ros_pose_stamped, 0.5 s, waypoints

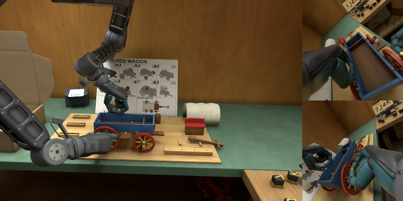R 71 -163 907, -22 91 -34, 97 22 -2, 1, tips 18 35 106, 18 57 108, 7 45 63, -10 43 56. L 72 -39 932, -2 7 -100, -98 -21 0, 0, tips 16 -40 105, 20 -50 106, 6 -44 65, -10 -42 58. Base. Camera 372 -778 1308, -20 91 -37, 97 23 3
right_pose: {position: {x: 0.0714, y: -0.1633, z: 0.9068}, orientation: {x: -0.516, y: -0.637, z: -0.350, w: 0.454}}
right_gripper: {position: 0.0015}
right_thumb: {thumb_x: 0.0177, thumb_y: 0.0346, thumb_z: 0.1064}
right_index: {index_x: 0.0185, index_y: 0.0569, index_z: 0.1076}
right_middle: {middle_x: 0.0066, middle_y: 0.0453, middle_z: 0.0629}
right_ring: {ring_x: -0.0101, ring_y: 0.0430, ring_z: 0.0562}
left_pose: {position: {x: 0.0717, y: -0.0387, z: 0.9318}, orientation: {x: -0.778, y: 0.627, z: 0.029, w: 0.023}}
left_gripper: {position: 0.0000}
left_thumb: {thumb_x: 0.0164, thumb_y: -0.0402, thumb_z: 0.1050}
left_index: {index_x: 0.0199, index_y: -0.0503, index_z: 0.1062}
left_middle: {middle_x: 0.0064, middle_y: -0.0440, middle_z: 0.0655}
left_ring: {ring_x: -0.0104, ring_y: -0.0425, ring_z: 0.0578}
base: {forward: 0.0000, left: 0.0000, turn_left: 0.000}

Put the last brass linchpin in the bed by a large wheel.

right_pose: {position: {x: 0.0705, y: -0.1627, z: 0.9021}, orientation: {x: -0.513, y: -0.636, z: -0.353, w: 0.455}}
right_gripper: {position: 0.0000}
right_thumb: {thumb_x: 0.0178, thumb_y: 0.0397, thumb_z: 0.1047}
right_index: {index_x: 0.0195, index_y: 0.0505, index_z: 0.1040}
right_middle: {middle_x: 0.0066, middle_y: 0.0452, middle_z: 0.0632}
right_ring: {ring_x: -0.0101, ring_y: 0.0430, ring_z: 0.0564}
left_pose: {position: {x: 0.0715, y: -0.0371, z: 0.9301}, orientation: {x: -0.778, y: 0.627, z: 0.031, w: 0.024}}
left_gripper: {position: 0.0005}
left_thumb: {thumb_x: 0.0186, thumb_y: -0.0454, thumb_z: 0.1033}
left_index: {index_x: 0.0205, index_y: -0.0461, index_z: 0.1044}
left_middle: {middle_x: 0.0064, middle_y: -0.0458, middle_z: 0.0615}
left_ring: {ring_x: -0.0104, ring_y: -0.0435, ring_z: 0.0558}
